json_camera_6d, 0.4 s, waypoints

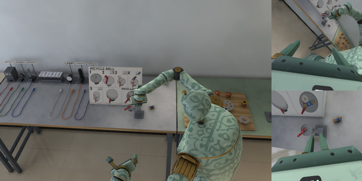R 13 99 1807, -7 37 93, 98 -13 13, 19. L -53 359 1276, 5 -11 99, 85 -52 -10, 110. Base. Camera 1433, -5 -74 -67
{"right": {"position": [0.013, 0.099, 1.807], "rotation": [-0.171, -0.920, 0.352, 0.983, -0.135, 0.126], "gripper": 0.019}, "left": {"position": [-0.053, 0.359, 1.276], "rotation": [-0.523, -0.850, -0.063, 0.851, -0.517, -0.099], "gripper": 0.110}, "base": [0.000, 0.000, 0.000]}

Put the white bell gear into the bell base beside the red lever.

{"right": {"position": [-0.040, 0.102, 1.828], "rotation": [-0.195, -0.919, 0.344, 0.980, -0.164, 0.117], "gripper": 0.000}, "left": {"position": [-0.053, 0.359, 1.276], "rotation": [-0.523, -0.850, -0.064, 0.851, -0.516, -0.100], "gripper": 0.110}, "base": [0.000, 0.000, 0.000]}
